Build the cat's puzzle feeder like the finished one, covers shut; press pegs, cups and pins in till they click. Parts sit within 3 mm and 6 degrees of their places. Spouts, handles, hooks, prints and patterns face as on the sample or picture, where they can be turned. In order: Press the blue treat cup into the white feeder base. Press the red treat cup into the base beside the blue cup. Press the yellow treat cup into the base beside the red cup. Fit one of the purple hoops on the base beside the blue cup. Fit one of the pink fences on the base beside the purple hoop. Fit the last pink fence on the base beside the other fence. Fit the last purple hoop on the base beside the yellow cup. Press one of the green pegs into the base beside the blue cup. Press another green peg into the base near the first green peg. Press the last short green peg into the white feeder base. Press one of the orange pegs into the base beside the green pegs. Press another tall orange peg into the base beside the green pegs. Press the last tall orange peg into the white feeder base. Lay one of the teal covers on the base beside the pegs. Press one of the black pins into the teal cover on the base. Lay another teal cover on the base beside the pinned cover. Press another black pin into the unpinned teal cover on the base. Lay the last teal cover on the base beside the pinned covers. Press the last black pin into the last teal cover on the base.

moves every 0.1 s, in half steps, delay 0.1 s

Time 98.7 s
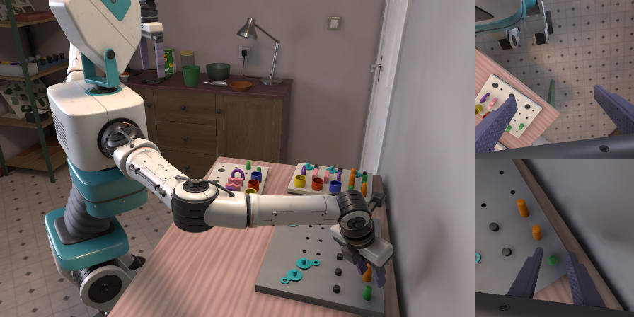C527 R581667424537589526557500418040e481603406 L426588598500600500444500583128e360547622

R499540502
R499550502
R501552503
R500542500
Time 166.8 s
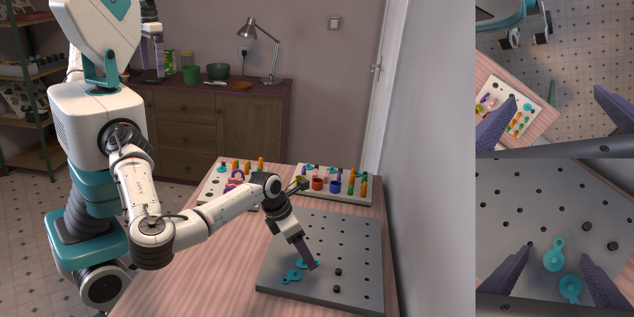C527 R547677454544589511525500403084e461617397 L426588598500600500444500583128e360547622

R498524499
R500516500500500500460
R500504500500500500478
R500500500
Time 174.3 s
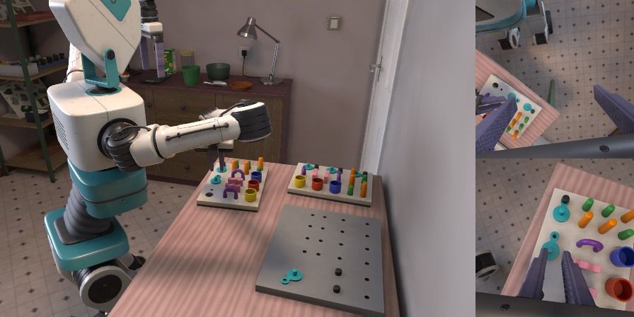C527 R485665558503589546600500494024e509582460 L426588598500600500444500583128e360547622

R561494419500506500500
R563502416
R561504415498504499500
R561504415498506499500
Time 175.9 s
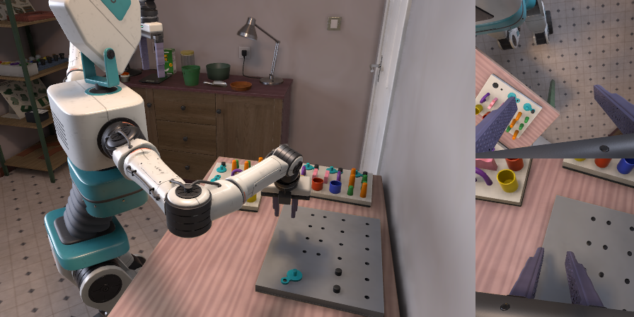C527 R540666483509589545598500481036e477605404 L426588598500600500444500583128e360547622

R562502417e497504501
R562502417500504500500e503496503
R563504416500506500500e510494506
R563504416498506499500
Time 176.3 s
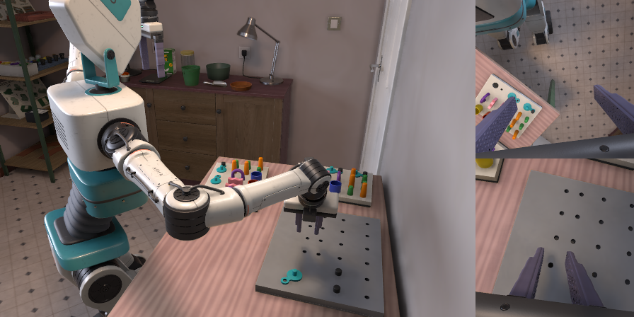C527 R552666467510589545597501478036e477606404 L426588598500600500444500583128e360547622

R559504418498504499500
R558504422498504499500
R547502439498504499500
R533502457
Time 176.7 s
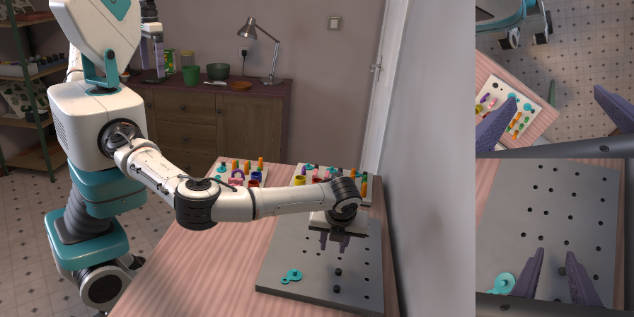C527 R566667448511589545597501475036e484602408 L426588598500600500444500583128e360547622

R517500479
R505500493
hold
hold
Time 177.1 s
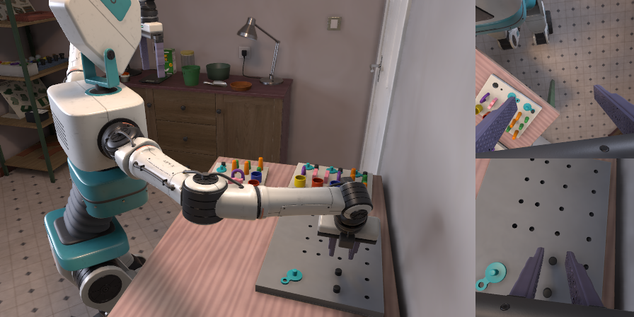C527 R568667446512589544597500474036e485602409 L426588598500600500444500583128e360547622

R500520500
R500542500500502500500
R501554498
R501556498
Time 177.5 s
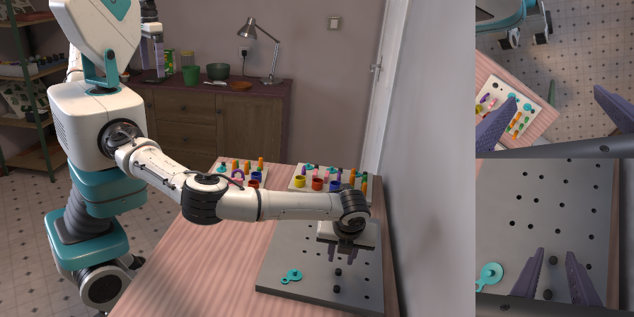C527 R568675445512589544596500473036e486602410 L426588598500600500444500583128e360547622

R500546500
R500532500
R500516500
hold
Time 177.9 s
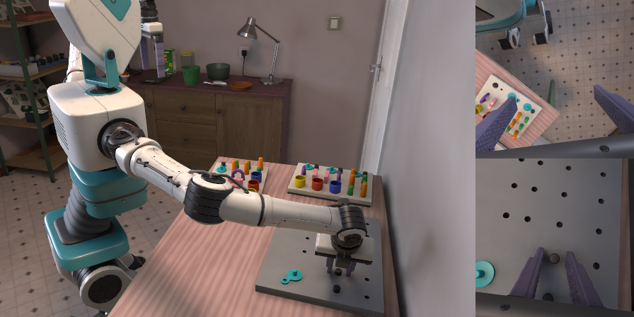C527 R568681445512589544596500473036e487603411 L426588598500600500444500583128e360547622

R500504500500500500464
hold
hold
hold
hold
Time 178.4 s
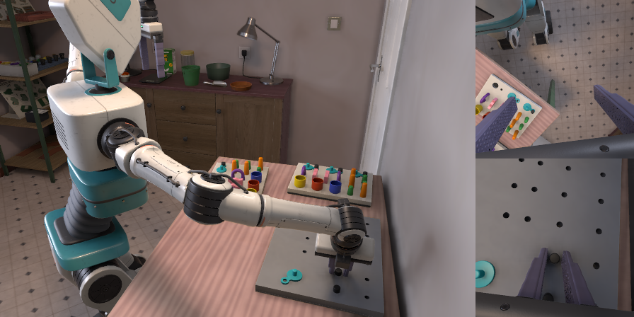C527 R568681445512589544596500473016e487603411 L426588598500600500444500583128e360547622

hold
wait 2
R500484500
R500460500
R499428502
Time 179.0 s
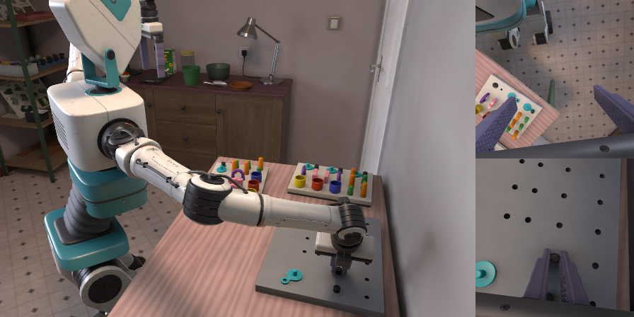C527 R568678445512589544596500473016e486603410 L426588598500600500444500583128e360547622

R495408507
R482414529
R464438556
R450466575
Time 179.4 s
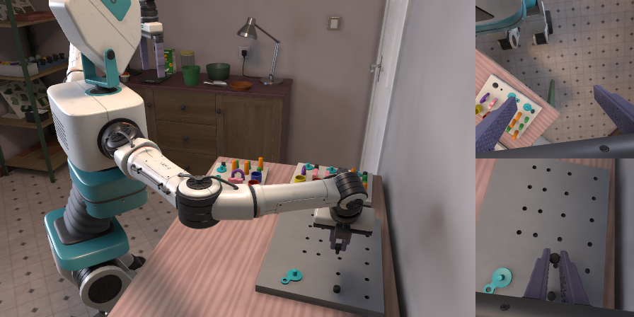C527 R565661450513589544596500473016e483602408 L426588598500600500444500583128e360547622

R444490585
R441500590
R440500592
R439500590
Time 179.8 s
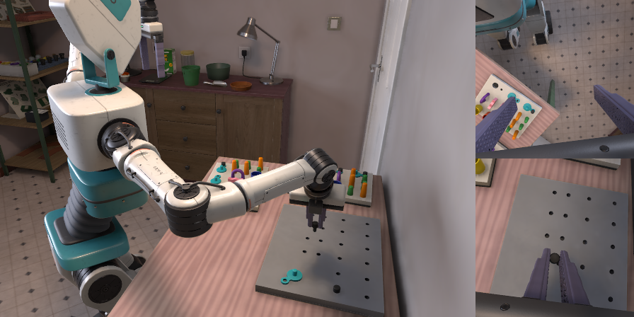C527 R553659469513589543596499473016e478604404 L426588598500600500444500583128e360547622

R441500590
R441500590
R441500590
R441500590
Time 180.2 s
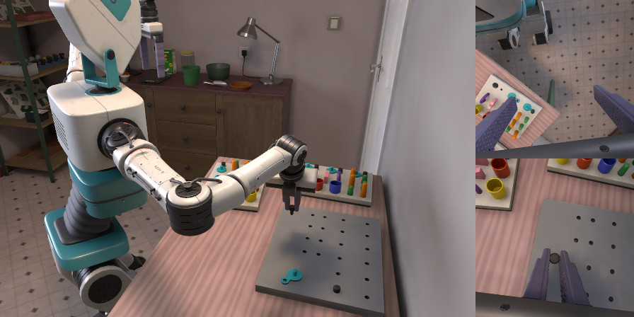C527 R539659489512589543596500473016e479604405 L426588598500600500444500583128e360547622

R441500590
R441500590e535478530 Le502500501
R441500590e541468538
R442498589e546470547
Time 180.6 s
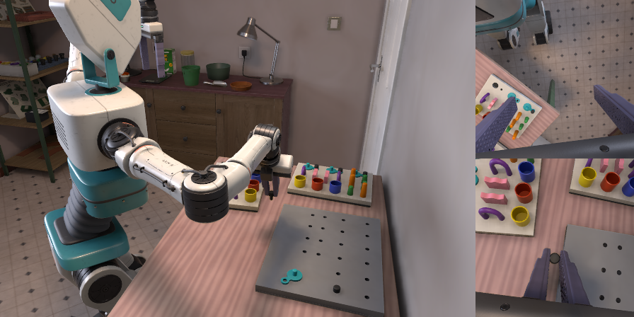C527 R527659509513589544596500473016e486600410 L426588598500600500444500583128e360547622

R440500588e548470557
R441500590e550468564
R441498590e549464576
R439500590e547464586
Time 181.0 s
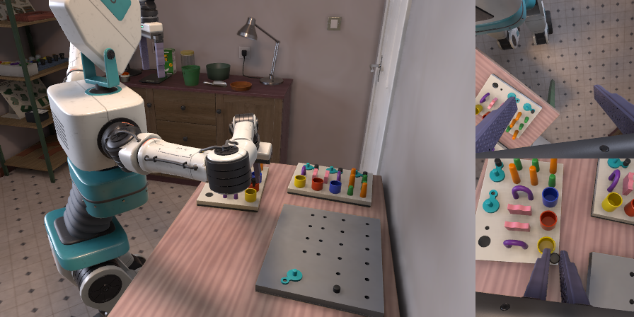C527 R513659529512589544596500473016e497593423 L426588598500600500444500583128e360547622

R442500589e542468593
R442500589e536472601
R441500590e529476609
R441498590e519476612
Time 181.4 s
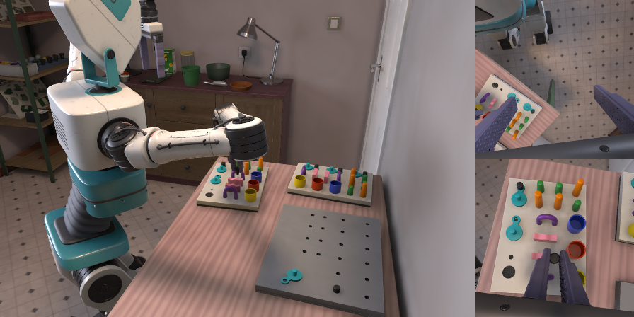C527 R500659549512589543596500473016e506585444 L426588598500600500444500583128e360547622

R441500590e511478610
R442506589
R447516582
R462544560
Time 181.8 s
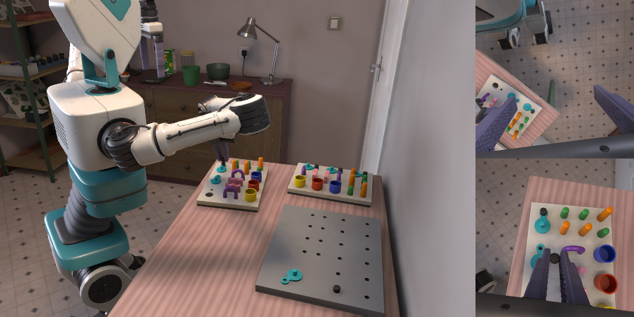C527 R487660569512589543596500473016e509581470 L426588598500600500444500583128e360547622

R477570534
R491568511e505536526
R499548502e501520513
R501524498e500508504
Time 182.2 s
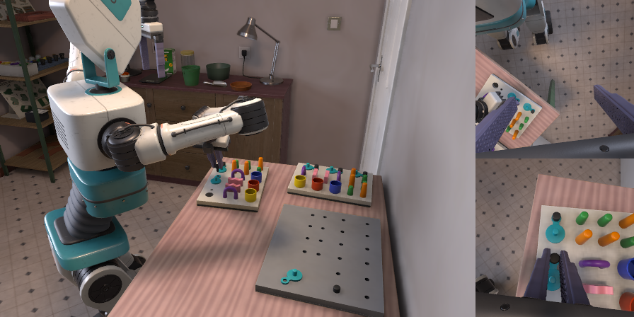C527 R483674576512589544596500473016e509588484 L426588598500600500444500583128e360547622

Re500504500
hold
hold
hold
hold
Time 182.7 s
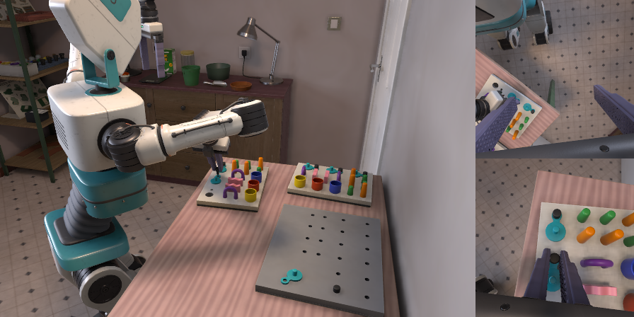C527 R483675575512589544596500473016e509588484 L426588598500600500444500583128e360547622

R501508498
R502516496
R502522496
R499520497
R499514497
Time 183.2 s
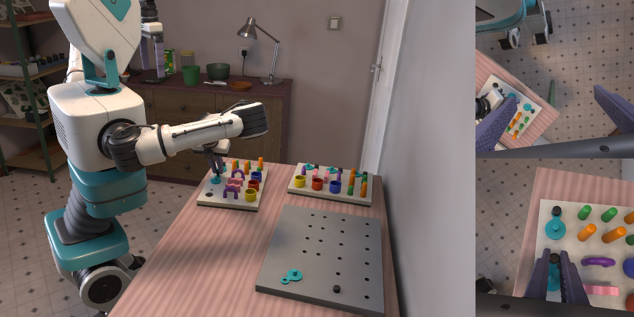C527 R483677575512589544596500473016e510590484 L426588598500600500444500583128e360547622

hold
hold
hold
R500506500500500500510
hold
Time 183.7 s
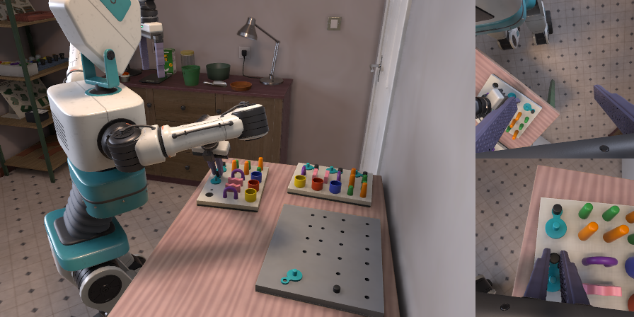C527 R483678575512589544596500473016e510591484 L426588598500600500444500583128e360547622

hold
hold
hold
hold
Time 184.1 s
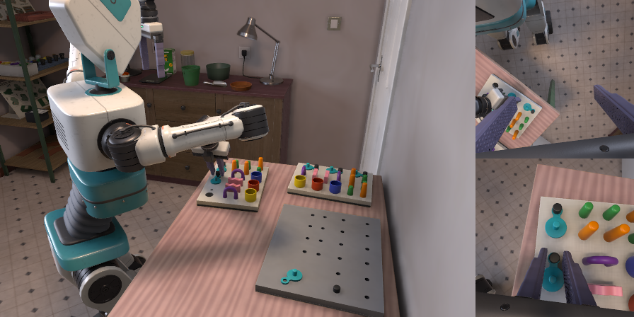C527 R483679575512589544596500473026e510592484 L426588598500600500444500583128e360547622

R500500500497500501500
R501498498490500503500
R501496498483500504500
R501494498474500506500
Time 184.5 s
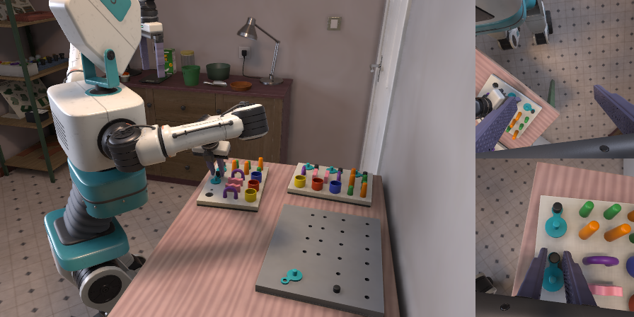C527 R483679574511590541596500473026e509591485 L426588598500600500444500583128e360547622

R501492498464500509500
R499488497459500511500
R497488497461500512500
R497490497468500509500
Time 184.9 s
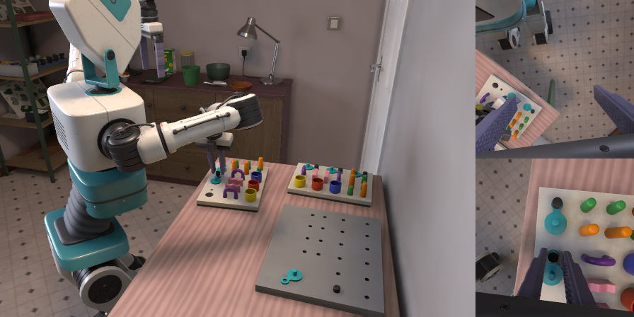C527 R483677574505598517596499473026e506588496 L426588598500600500444500583128e360547622

R497494497478500506474
hold
hold
R503500499500500500500
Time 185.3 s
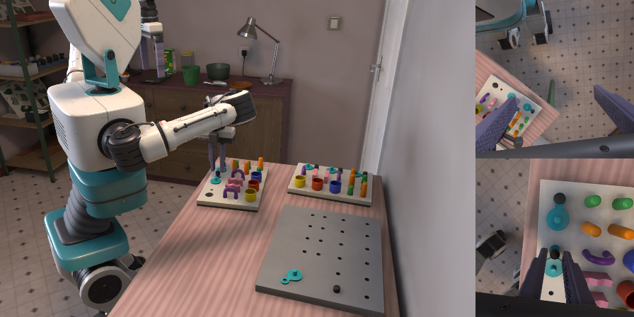C527 R483676574500600500596500474015e502588503 L426588598500600500444500583128e360547622

R502502501
R500510500
R499520497
R500528496498500499500
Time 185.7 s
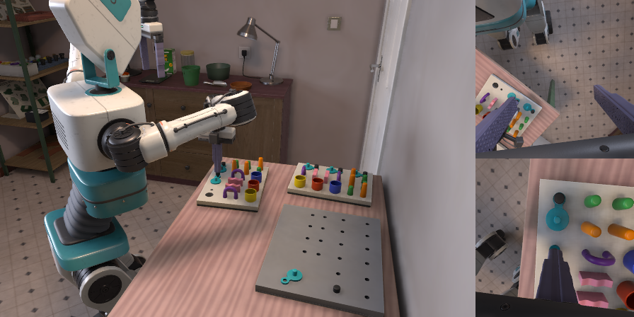C527 R483677573500600500596500474000e502589503 L426588598500600500444500583128e360547622

R500538494496500500500
R501546492495500502500
R500546489
R500548489
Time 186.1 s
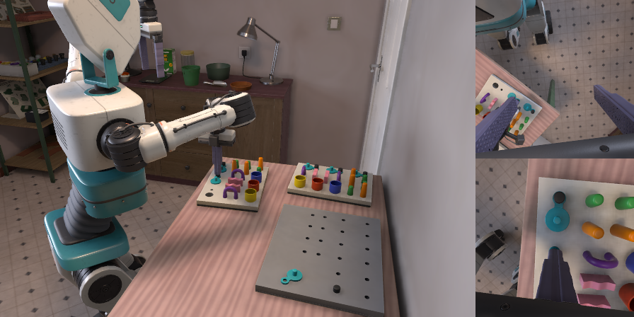C527 R483679573500600500596500473000e502590504 L426588598500600500444500583128e360547622

hold
hold
R500522494497500501500
R501496498500500500500
R499472497497500501500
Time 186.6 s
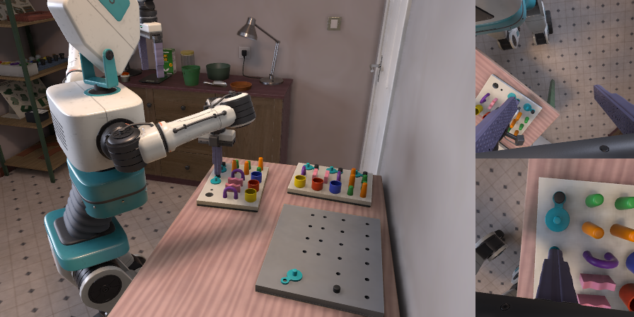C527 R483679573500600500596500473000e503590504 L426589598500600500444500583128e360547622

R500452494
R508440475498508499500e504458476
R520442456501518498500
R530462439505530498500
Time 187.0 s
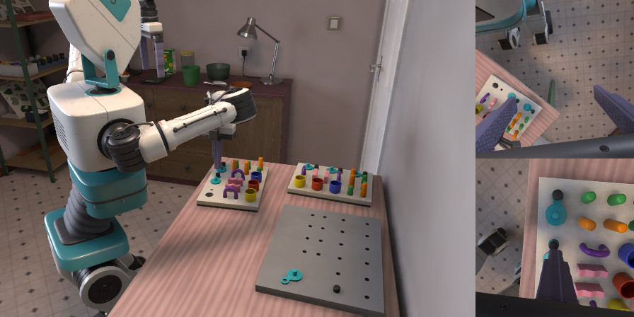C527 R484670571500600499596500471000e503585501 L426588598500600500444500583128e360547622

R537486425508540497540
R543498416509546495540
R544504414507546494540
R542504413507544494540
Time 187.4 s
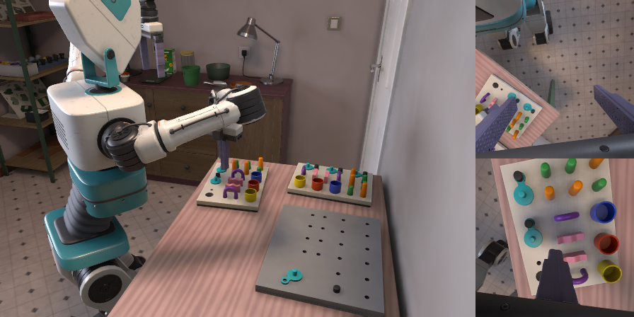C527 R493665553504600505581500442000e508579476 L426588598500600500444500583128e360547622

R542502413507544494540e499494402
R543502412505544493540e492496408
R543502412503544493536e489500411
R542504413503546493500
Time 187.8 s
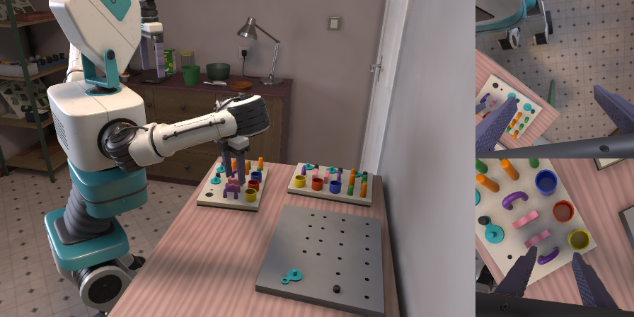C527 R501665536510599508560500420069e508579459 L426588598500600500444500583128e360547622

R542504413501546492500
R541504411502544490500
R541502411502544490500
R539502410501544492500
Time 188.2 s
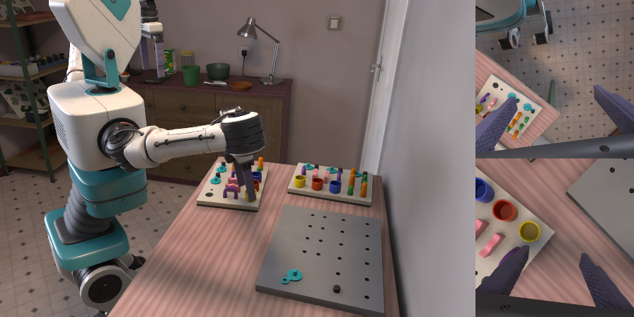C527 R510666516519598506529500404084e504582439 L426588598500600500444500583128e360547622

R539502410499544491500
R540504408497544490500
R540502408496544490500
R538502407497546490500
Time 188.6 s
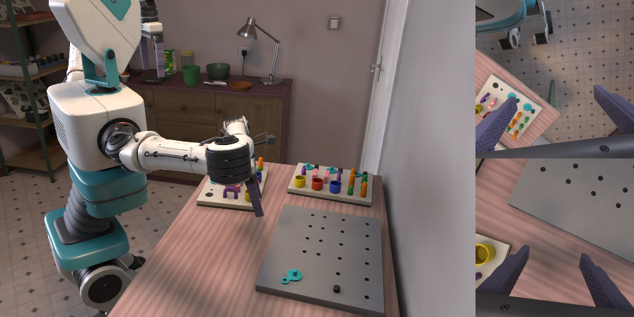C527 R520666493527596498491500400084e494592419 L426588598500600500444500583128e360547622

R537502409497546490500
R535502409496544490500
R536502407493544491500
R536502407493544491500
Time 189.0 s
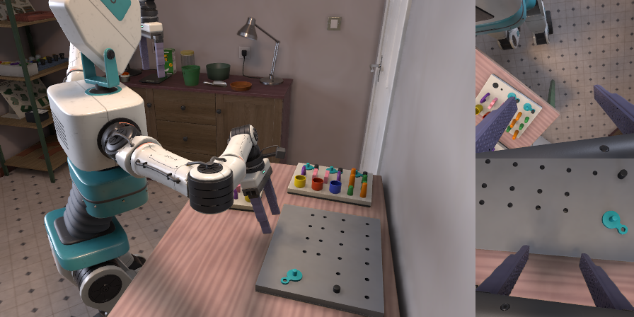C527 R528667473531594486458500409084e485600410 L426588598500600500444500583128e360547622

R534502408493546491500
R534502408492546493500
R532504412492544493500
R527514423492536493500
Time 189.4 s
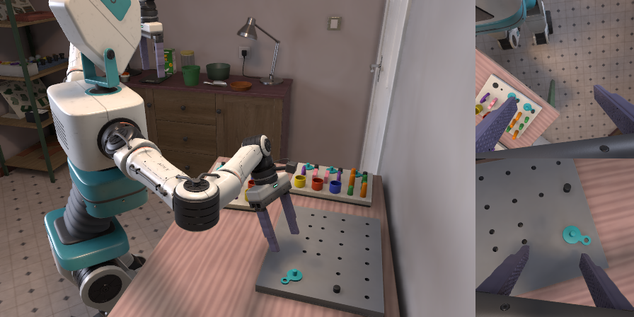C527 R535667455529592473432500426084e481603406 L426588598500600500444500583128e360547622

R521526439494528493500
R512536466497516497500
R505538489
R501522498
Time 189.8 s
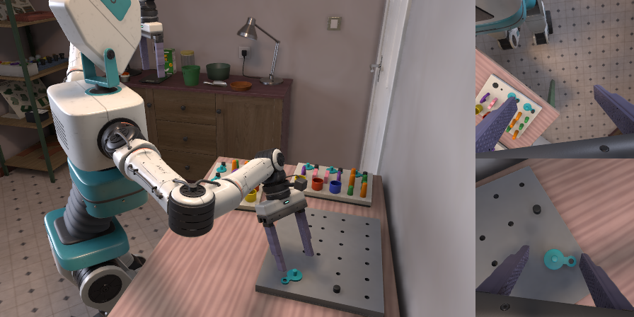C527 R539674441526589463418500443084e480605405 L426588598500600500444500583128e360547622

R499506502500500500500
R499500502
hold
R500502500500500500460
